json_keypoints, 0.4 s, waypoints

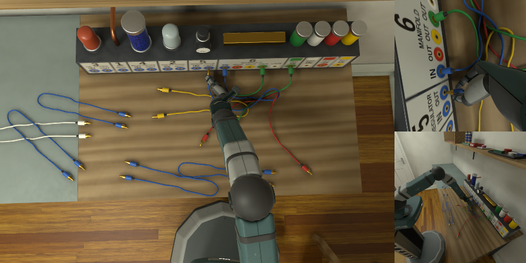R 717 249 40, 73 63 -29, 4 -46 -89, 3, tips 12 34 124, 16 58 125, 7 45 63. Base. Camera 366 235 1276, 13 2 -99, 19 -98 1
{"arm": {"points": [630.3, 174.0, 74.3, 716.9, 254.3, 49.9, 717.9, 243.8, 29.7], "thumb": [12.2, 33.6, 123.6], "index": [16.5, 58.0, 125.0], "middle": [6.6, 44.7, 62.8]}, "base": [0.0, 0.0, 0.000]}

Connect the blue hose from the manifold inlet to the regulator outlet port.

{"arm": {"points": [644.0, 176.7, 93.1, 726.3, 255.0, 53.1, 725.2, 244.8, 35.9], "thumb": [16.1, 43.6, 121.6], "index": [17.5, 48.0, 122.0], "middle": [6.5, 44.8, 63.5]}}
